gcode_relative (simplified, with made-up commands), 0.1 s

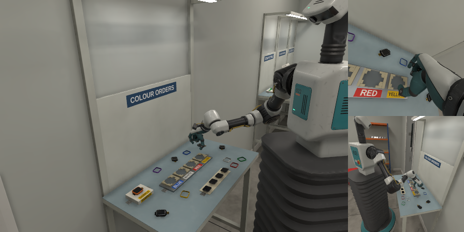R 338 -486 93, 0 0 -100, 52 -85 0, 36, tips 16 10 120, 16 79 109, 6 44 75, -10 40 66, -22 39 60. Base. Camera 554 701 694, -7 -94 -33, -100 9 -4

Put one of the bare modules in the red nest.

G91 G1 X-7.4 Y-21.5 Z-4.5 A-0.1 B0.0 C-6.9 S23.6
M100 (thumb) 0.4 7.6 6.1
M100 (index) 2.1 -9.7 -5.6
M100 (middle) 0.0 0.0 -1.9
M100 (little) 0.8 1.0 -0.8
